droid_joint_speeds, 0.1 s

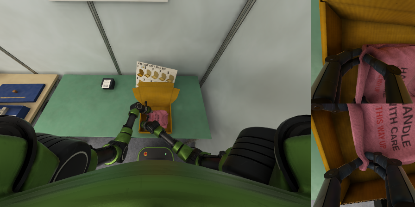R joints -47 -6 83 19 -33 129, 378 82 44, 30 -1 -95, -16 -99 -4, 2, tips 0 -8 141, 12 11 145, -12 11 144. L joints -11 2 75 43 -63 79, 503 79 44, 24 -1 -97, -1 -100 1, 1, tips 0 7 142, 12 -10 145, -12 -10 145. Torso joints 806. Base. Head 0 62. Camera 97 0 993, 47 0 -88, 0 -100 0

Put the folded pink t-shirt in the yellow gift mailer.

[0.00, 0.01, -0.01, 0.00, 0.01, 0.00, 1.00, 0.000, 0.000, 0.000, 0.000, 0.000, 0.000, 0.000, 0.000, 0.000, 0.00, 0.02, -0.04, 0.01, 0.02, -0.02, 1.00, 0.000, 0.000, 0.000, 0.000, 0.000, 0.000, 0.000, 0.000, 0.000, 0.000, 0.000, 0.000, 0.00, 0.00, 0.00]
